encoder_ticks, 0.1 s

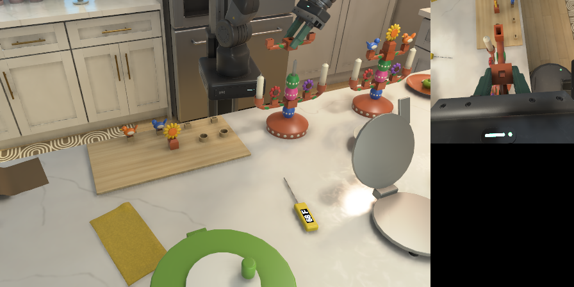R joints -29 26 78 -36 89 -67, 543 62 1198, 12 -60 -79, -98 -20 0, 34. Torso joints 488. Base. Camera 1571 -359 1613, -79 15 -59, 18 98 0
1714,2348,2934,1642,3062,1286,34,488,0,0,2048

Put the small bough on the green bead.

1724,2388,2882,1635,3071,1270,0,488,0,0,2048
